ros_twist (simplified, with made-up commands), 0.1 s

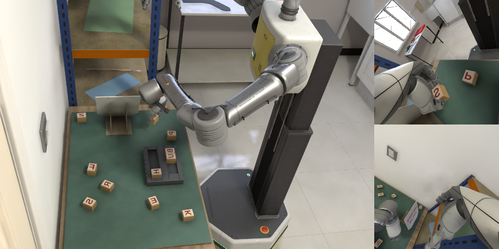R 537 2 567, 0 0 -100, 100 0 0, 104, tips 9 -10 133, 25 112 135, 7 113 135, -11 113 131. L 545 71 99, 20 -8 -98, 53 84 4, 33, tips 14 -25 134, 25 -75 135, 6 -75 135, -11 -44 64. Base. Camera 665 1360 1223, -15 -73 -66, -99 11 10

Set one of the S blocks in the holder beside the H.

right_twist: {linear: {x: -0.001, y: 0.003, z: 0.000}, angular: {x: 0.00, y: 0.00, z: 0.00}}
right_gripper: {position: 0.104}
right_thumb: {thumb_x: 0.000, thumb_y: 0.000, thumb_z: 0.000}
right_index: {index_x: 0.000, index_y: 0.000, index_z: 0.000}
right_middle: {middle_x: 0.000, middle_y: 0.000, middle_z: 0.000}
right_ring: {ring_x: 0.000, ring_y: 0.000, ring_z: 0.000}
left_twist: {linear: {x: -0.001, y: 0.297, z: -0.003}, angular: {x: 0.03, y: -0.08, z: -1.18}}
left_gripper: {position: 0.019}
left_thumb: {thumb_x: 0.000, thumb_y: 0.000, thumb_z: 0.000}
left_index: {index_x: 0.000, index_y: 0.000, index_z: 0.000}
left_middle: {middle_x: 0.000, middle_y: 0.000, middle_z: 0.000}
left_ring: {ring_x: 0.000, ring_y: 0.000, ring_z: 0.000}
cmd_vel: {linear: {x: 0.000, y: 0.000}, angular: {z: 0.00}}
